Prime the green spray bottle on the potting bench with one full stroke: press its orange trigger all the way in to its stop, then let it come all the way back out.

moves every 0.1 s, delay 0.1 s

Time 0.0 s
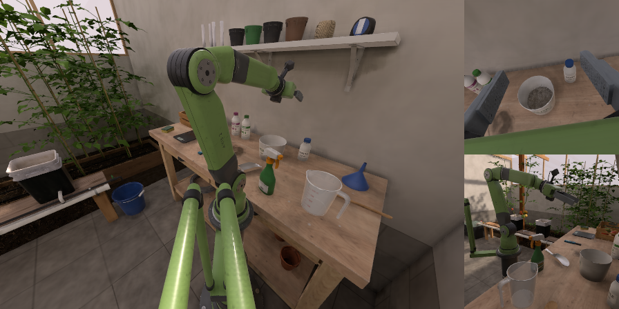C531 R561532426557536574579501439104

hold
R498503495499501502500
R495508488497502506500
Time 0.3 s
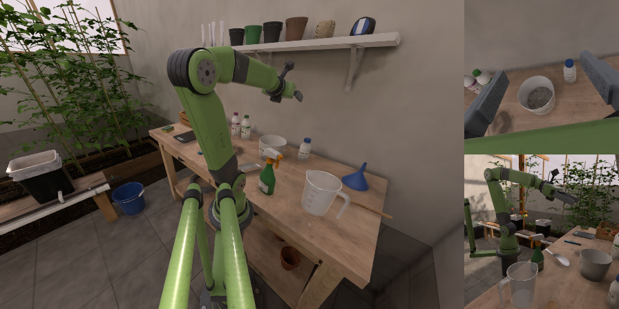C531 R561533425557537574579502438104

R491512480494503510500
R488515473492503513500
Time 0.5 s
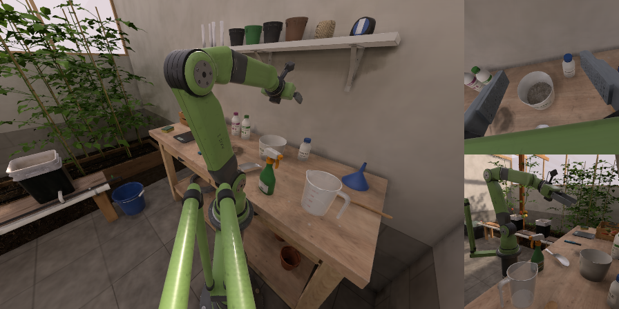C531 R559535422556543571577505437104

R486516469491503514500
R485517468491504515500
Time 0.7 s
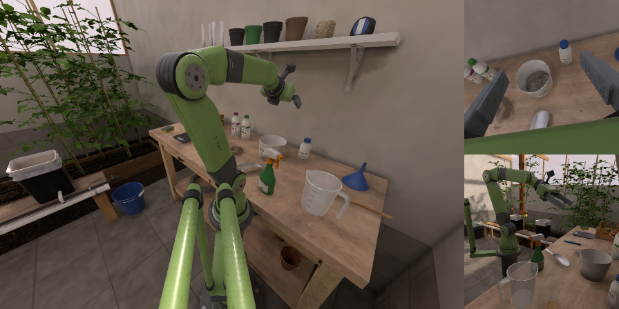C531 R556538415552553567575508435104

R485517468491504516500
R486517468491504516500
